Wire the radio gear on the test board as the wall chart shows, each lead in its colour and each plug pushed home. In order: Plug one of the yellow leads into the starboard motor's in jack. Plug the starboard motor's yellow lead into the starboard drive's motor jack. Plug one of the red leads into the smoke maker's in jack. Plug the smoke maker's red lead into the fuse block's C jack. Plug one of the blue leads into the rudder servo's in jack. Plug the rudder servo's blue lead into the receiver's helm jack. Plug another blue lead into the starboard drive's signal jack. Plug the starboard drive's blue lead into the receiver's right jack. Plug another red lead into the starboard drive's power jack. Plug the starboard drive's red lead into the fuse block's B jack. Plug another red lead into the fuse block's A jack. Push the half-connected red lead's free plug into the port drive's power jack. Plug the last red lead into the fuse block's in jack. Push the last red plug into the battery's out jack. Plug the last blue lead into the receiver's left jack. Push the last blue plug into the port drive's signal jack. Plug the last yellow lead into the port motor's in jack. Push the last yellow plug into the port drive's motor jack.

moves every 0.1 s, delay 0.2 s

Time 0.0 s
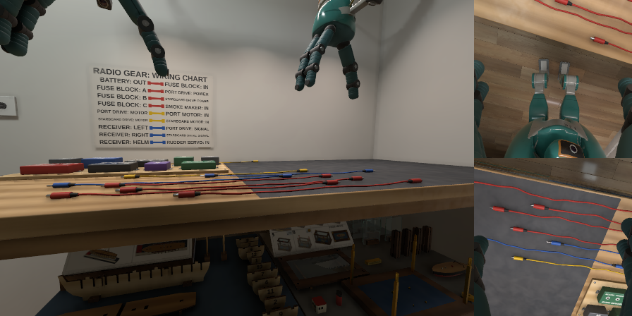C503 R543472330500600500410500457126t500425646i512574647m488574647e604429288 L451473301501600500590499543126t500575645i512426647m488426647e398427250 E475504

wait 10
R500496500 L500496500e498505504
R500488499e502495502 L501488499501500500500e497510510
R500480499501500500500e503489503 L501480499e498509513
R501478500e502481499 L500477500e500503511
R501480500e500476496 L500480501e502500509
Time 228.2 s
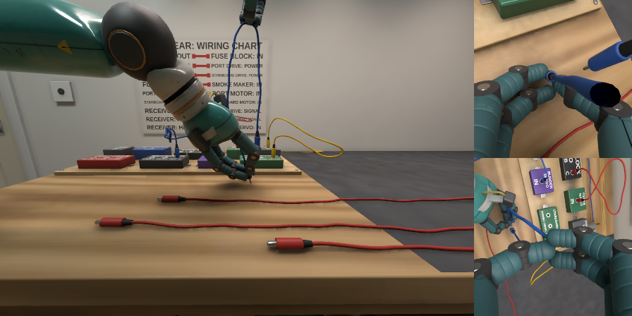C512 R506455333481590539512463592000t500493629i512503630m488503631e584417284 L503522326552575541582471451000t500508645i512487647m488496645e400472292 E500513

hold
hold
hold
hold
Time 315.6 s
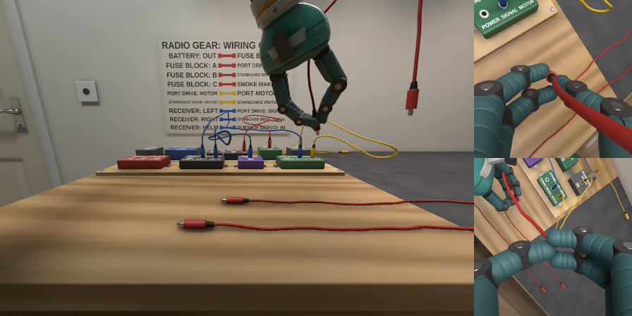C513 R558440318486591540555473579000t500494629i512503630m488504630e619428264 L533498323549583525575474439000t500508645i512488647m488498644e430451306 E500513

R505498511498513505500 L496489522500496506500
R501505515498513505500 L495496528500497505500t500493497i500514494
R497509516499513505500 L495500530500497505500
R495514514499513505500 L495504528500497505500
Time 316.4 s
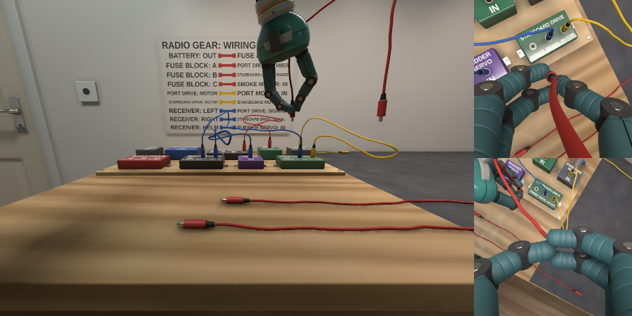C513 R559444327486591540585490552000t500494629i512503630m488504630e618429266 L529494343533590528584486447000t500508645i512489647m488498644e439446306 E500513

R490536497498513506500 L499528509500497505500
R492535500498513506500 L498530508
R494532503498512506500 L498528508501499502500
R497519503499507504500 L499517505
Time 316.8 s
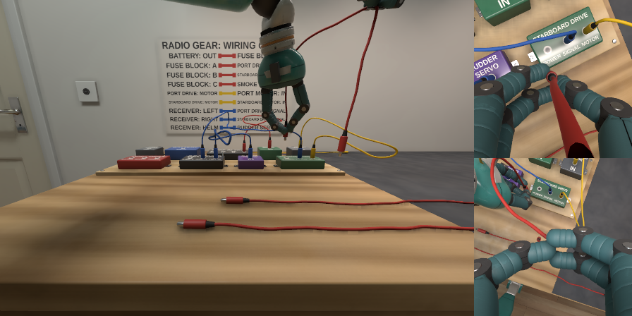C513 R555460327487591540594499534000t500494629i512503630m488504630e620432266 L529506348524593529587492451000t500508645i512489647m488498644e444450307 E500513

R499506501 L500506501500500500500
hold
L500499500
hold
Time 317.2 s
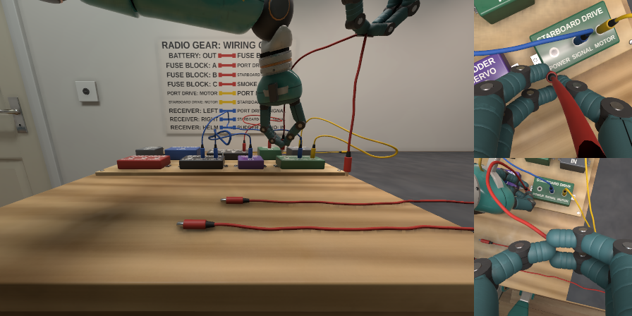C513 R553466328486590540597504525000t500494629i512503630m488504630e621434266 L528512349523593529587494451000t500508645i512489647m488498644e445454308 E500513

hold
hold
hold
hold
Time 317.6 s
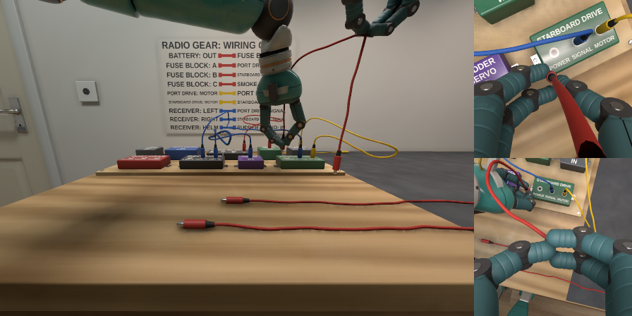C513 R553466328486590540597504525000t500494629i512503630m488504630e621434266 L528512350523593529587493451000t500508645i512489647m488498644e445454308 E500513

hold
hold
hold
hold
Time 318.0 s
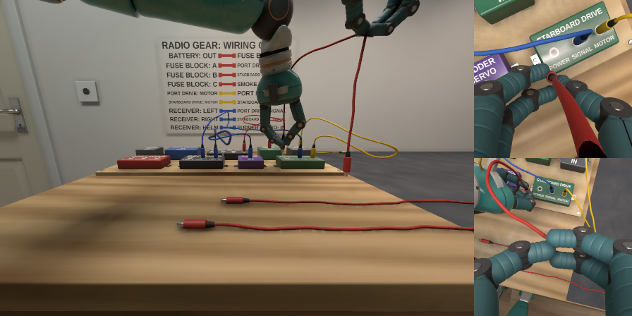C513 R553466328486590540597504525000t500494629i512503630m488504630e621434266 L528512350523593529587494451000t500508645i512489647m488498644e445454308 E500513

hold
hold
hold
hold
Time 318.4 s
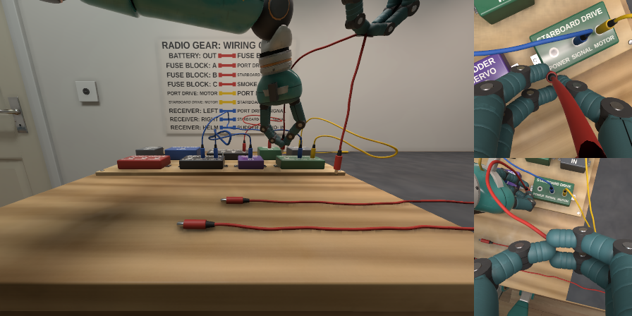C513 R553466328486590540597503525000t500494629i512503630m488504630e621434266 L528512350523593529587494451000t500508645i512489647m488498644e445454308 E500513

hold
hold
Lt500494497i500515493
hold
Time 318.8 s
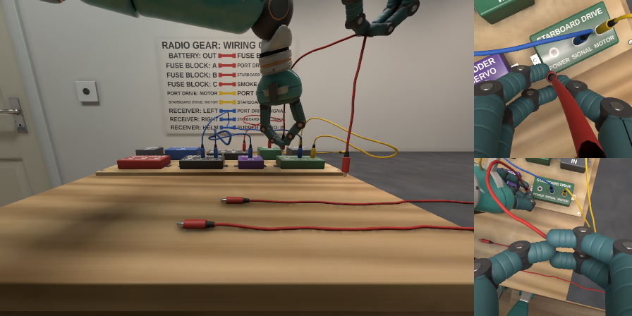C513 R553466328486590540597503525000t500494629i512503630m488504630e621434266 L528512350523593529587494451000t500508645i512489647m488498644e445454308 E500513

L504501505
L509503511500500499500
L511505511
L509505509500500499500
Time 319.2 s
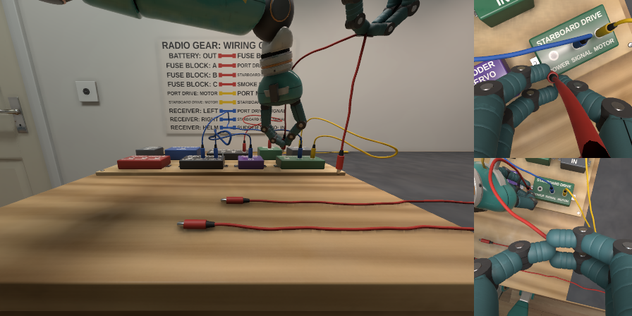C513 R553466328486590540597503525000t500494629i512503630m488504630e621434266 L529512351524593529587493451000t500509645i512489647m488498644e446455308 E500513

L505504506t500490496i500510497
L502504503
L501505501
L500506501
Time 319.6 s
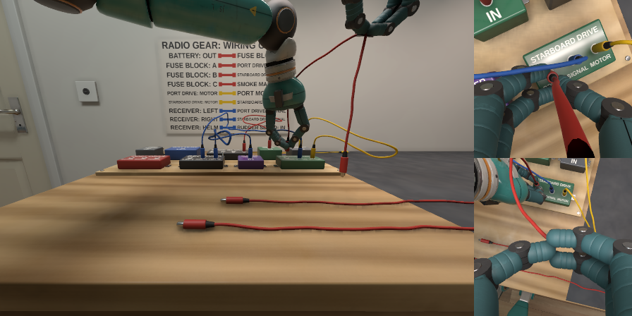C513 R553466328486590540597503525000t500494629i512503630m488504630e621434266 L533514355525592529587492451000t500508645i512489647m488498644e450457308 E500513

L500505500
L500504500
L500503500
hold
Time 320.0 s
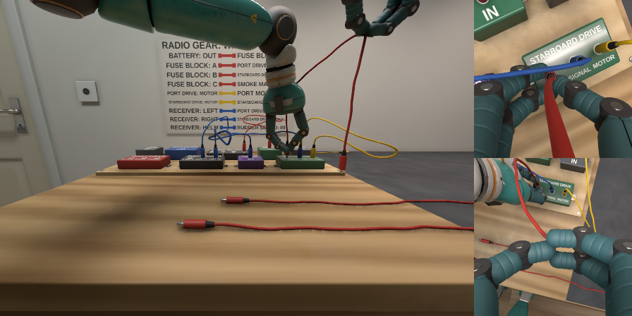C513 R553466328486590540597503525000t500494629i512503630m488504630e621434266 L533516355525592529587492451000t500507644i512488648m488498644e450458308 E500513

hold
hold
hold
hold
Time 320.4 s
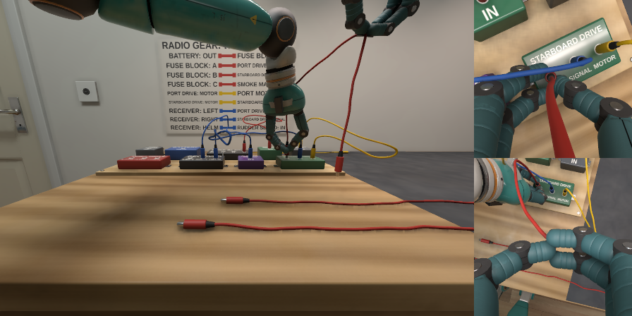C513 R553466328486590540597503525000t500494629i512503630m488504630e621434266 L533517355525592529587492451000t500507644i512488648m488498644e450459308 E500513

hold
hold
hold
hold
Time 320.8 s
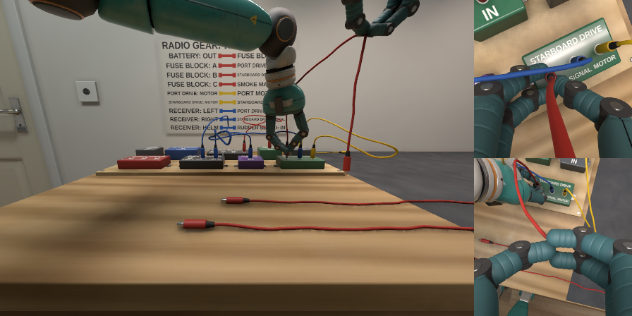C513 R553466328486590540597503525000t500494629i512503630m488504630e621434266 L533517355525592529587492451000t500507644i512488648m488498644e450459308 E500513

L501501499t500489495i500514494m500504499
Lt500481489i500521490m500510495
Lt500477486i500524488m500513493
L501501500
